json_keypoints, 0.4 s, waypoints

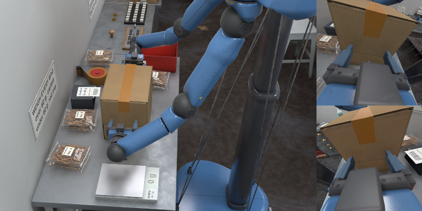R 486 -199 956, -1 97 -23, 100 1 0, 94. L 487 167 954, 0 -98 -22, -100 0 1, 94. Base. Camera 290 1410 2112, 3 -77 -64, -100 -6 2
{"right": {"points": [487.0, -316.3, 982.9, 429.2, -199.8, 955.5, 543.1, -199.0, 955.9]}, "left": {"points": [486.6, 283.8, 980.8, 429.9, 166.6, 954.6, 543.9, 167.1, 953.7]}, "base": [0.0, 0.0, 0.000]}

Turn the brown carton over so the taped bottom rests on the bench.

{"right": {"points": [485.8, -299.2, 982.6, 429.0, -182.3, 955.1, 543.0, -182.4, 955.5]}, "left": {"points": [490.9, 265.9, 980.9, 433.2, 149.2, 954.6, 547.1, 148.7, 953.6]}, "base": [0.1, -0.1, 0.000]}
